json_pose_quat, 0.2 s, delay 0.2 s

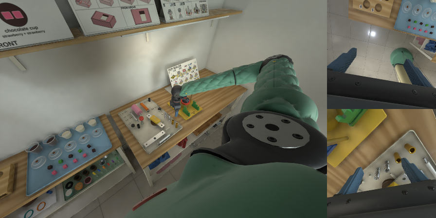R 571 -514 122, 4 -2 -100, -89 46 -5, 88. L 626 635 593, 0 0 -100, 0 -100 0, 110. Base. Head -38 47. Camera 123 -48 831, 54 -42 -73, -61 -79 0
{"right": {"position": [0.571, -0.514, 0.122], "rotation": [0.014, -0.521, 0.853, -0.019], "gripper": 0.088}, "left": {"position": [0.626, 0.635, 0.593], "rotation": [0.000, 1.000, 0.000, -0.001], "gripper": 0.110}, "base": [0.000, 0.000, 0.000], "head": [-0.656, 0.819]}

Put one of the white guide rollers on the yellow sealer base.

{"right": {"position": [0.626, -0.434, 0.127], "rotation": [0.014, -0.388, 0.921, -0.033]}, "left": {"position": [0.625, 0.635, 0.593]}, "head": [-0.654, 0.818]}
